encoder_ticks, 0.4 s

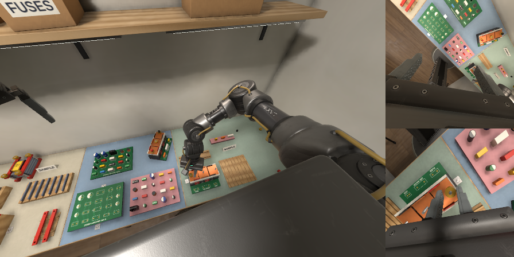R joints 75 17 -117 108 -56 -10 -154, 341 -99 102, -21 14 -97, 50 87 1, 28. L joints 152 36 -129 120 -70 42 -166, 420 289 559, 0 0 -100, 50 -87 0, 110. Torso joints 926. Base. Head -20 52. Camera 120 -27 795, 58 -21 -79, -34 -94 0
2900,2244,715,3275,1412,1930,298,28,3777,2461,581,3414,1257,2528,163,110,926,0,0,2048,1820,2640

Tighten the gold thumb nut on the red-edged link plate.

2923,2140,656,3340,1336,1761,289,0,3776,2458,583,3413,1258,2529,166,110,926,0,0,2048,1820,2640
